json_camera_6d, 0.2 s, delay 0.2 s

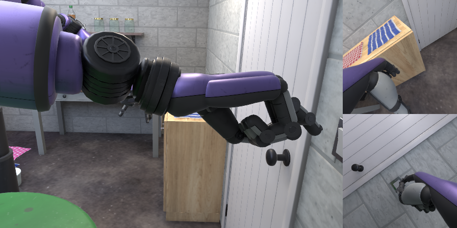R 190 90 490, 56 82 12, 81 -57 11, 0, tips 58 137 166, 50 192 212, 10 70 112, -17 66 103, -38 65 97. L -271 22 1991, -27 92 29, -96 -23 -17, 168, tips 26 19 216, 37 -182 218, 7 -183 219, -22 -184 213, -49 -181 180. Camera 1419, 2 -95 -32
{"right": {"position": [0.190, 0.090, 0.490], "rotation": [-0.163, -0.039, 0.986, 0.814, -0.569, 0.113], "gripper": 0.000, "thumb": [0.058, 0.137, 0.166], "index": [0.050, 0.192, 0.212], "middle": [0.010, 0.070, 0.112], "ring": [-0.017, 0.066, 0.103], "little": [-0.038, 0.065, 0.097]}, "left": {"position": [-0.271, 0.022, 1.991], "rotation": [0.088, 0.318, -0.944, -0.959, -0.229, -0.166], "gripper": 0.168, "thumb": [0.026, 0.019, 0.216], "index": [0.037, -0.182, 0.218], "middle": [0.007, -0.183, 0.219], "ring": [-0.022, -0.184, 0.213], "little": [-0.049, -0.181, 0.180]}}

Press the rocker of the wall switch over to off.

{"right": {"position": [0.229, 0.102, 0.495], "rotation": [-0.163, -0.039, 0.986, 0.814, -0.569, 0.112], "gripper": 0.000, "thumb": [0.057, 0.136, 0.165], "index": [0.050, 0.192, 0.212], "middle": [0.010, 0.070, 0.112], "ring": [-0.017, 0.066, 0.103], "little": [-0.038, 0.066, 0.095]}, "left": {"position": [-0.270, 0.022, 1.991], "rotation": [0.088, 0.318, -0.944, -0.959, -0.229, -0.167], "gripper": 0.168, "thumb": [0.026, 0.018, 0.216], "index": [0.037, -0.182, 0.218], "middle": [0.007, -0.183, 0.219], "ring": [-0.022, -0.184, 0.213], "little": [-0.049, -0.181, 0.180]}}
